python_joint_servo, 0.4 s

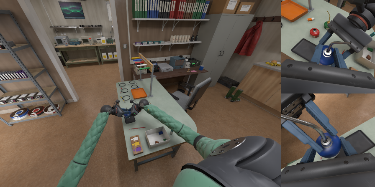R joints 14 36 -23 106 -114 63 -37, 743 -199 152, 36 66 -66, 88 -48 0, 69. L joints 28 8 -40 95 56 -65 -37, 743 -197 192, 15 -80 -58, -98 -18 0, 33. Torso joints 884. Camera 141 -43 858, 72 -35 -60, -44 -90 0
right.servo_j([0.253, 0.620, -0.394, 1.852, -1.983, 1.095, -0.639])
right.gripper.move(0.069)
left.servo_j([0.485, 0.136, -0.695, 1.661, 0.984, -1.140, -0.646])
left.gripper.move(0.033)
torso.move(0.884)

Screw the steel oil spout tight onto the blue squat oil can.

right.servo_j([0.174, 0.559, -0.345, 1.937, -2.298, 1.041, -0.306])
right.gripper.move(0.059)
left.servo_j([0.394, 0.095, -0.673, 1.750, 0.650, -1.068, -0.351])
